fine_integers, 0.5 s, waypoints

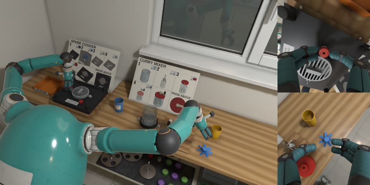R 431 -662 148, 32 -41 -86, -79 -61 0, 35, tips 0 -26 129, 12 26 131, -12 26 131. L 527 238 71, -1 0 -100, 94 33 -1, 26, tips 0 22 129, 12 -21 131, -12 -21 131. Base. Camera -462 -585 1043, 74 25 -63, 36 -93 6
43083,-66236,14777,25310,-12385,7076,3468,0,-2625,12916,1151,2553,13087,-1152,2554,13087,52695,23844,7063,-18089,-25597,28,2606,0,2209,12896,1151,-2093,13057,-1152,-2121,13085,0,0,0

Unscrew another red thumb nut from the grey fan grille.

43088,-66258,14823,25307,-12388,7083,3489,0,-2632,12914,1152,2580,13097,-1151,2580,13097,52677,23824,7066,-29442,-10865,119,2619,0,2200,12898,1152,-2103,13049,-1151,-2132,13076,-2,4,2
